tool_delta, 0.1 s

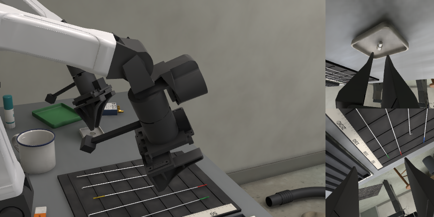R 5 424 672, 33 88 33, -25 -26 93, 75. L -170 510 1035, 44 87 -22, 44 0 90, 20. Camera 536, 2 40 92, 100 -5 0

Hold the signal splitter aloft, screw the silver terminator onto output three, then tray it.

L501499504500500500500
